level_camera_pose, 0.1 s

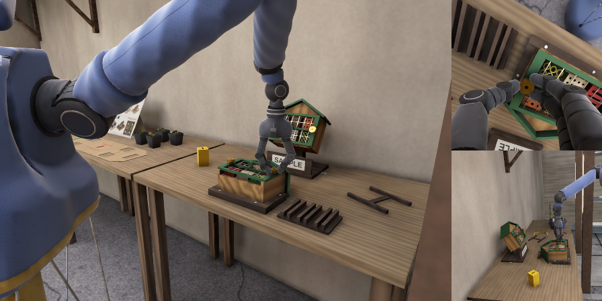R 162 349 969, 0 100 1, -96 0 29, 15, tips 0 -22 176, 15 14 178, -15 15 178. Base. Camera 480, 0 28 96, 100 1 0
R541587492500600501404500529015t500500500i500500500m500500500 B500500500

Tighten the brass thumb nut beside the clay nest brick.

R541587492500600501425500566000t500514495i500489495m500488495
